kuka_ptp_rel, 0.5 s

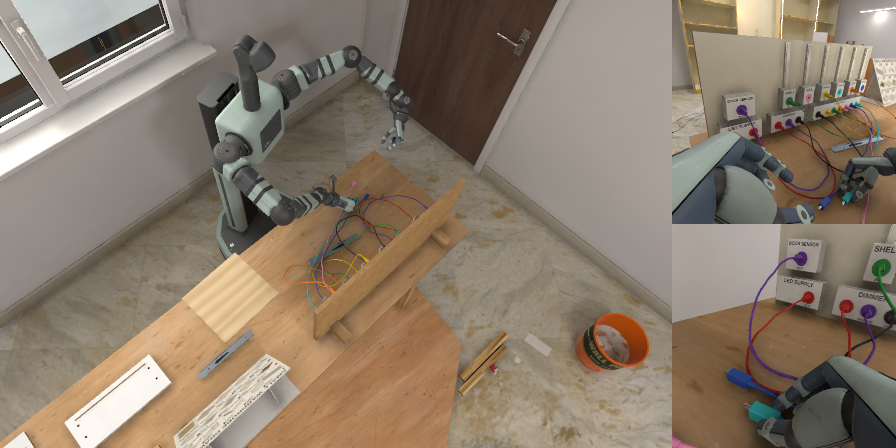R joints 80 18 54 99 -2 45 -19, 492 71 12, 9 67 -74, 99 -12 1, 3, tips 14 28 106, 13 50 106, 5 37 62, -8 34 55. L joints 112 58 38 73 -5 -62 -38, 521 285 199, -40 -68 -61, -86 50 0, 15, tips 13 -20 104, 13 -59 105, 6 -37 62, -8 -34 55. Torso joints 747. Base. Camera 891 -1014 1892, -19 44 -88, 88 48 5

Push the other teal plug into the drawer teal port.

R: PTP_REL {A1 8.50, A2 7.78, A3 7.04, A4 11.42, A5 14.05, A6 0.12, A7 7.01}
R: GRIP(0.0)
R: SET_thumb({thumb_x 0.3, thumb_y 0.5, thumb_z -0.2})
R: SET_index({index_x 0.2, index_y -1.4, index_z -0.8})
R: SET_middle({middle_x 0.1, middle_y 1.0, middle_z -5.6})
R: SET_ring({ring_x 0.0, ring_y 0.0, ring_z -3.4})
L: PTP_REL {A1 0.56, A2 0.14, A3 -0.30, A4 0.48, A5 0.21, A6 0.19, A7 -0.07}
L: GRIP(14.7)
SET_torso({t1 -0.9})
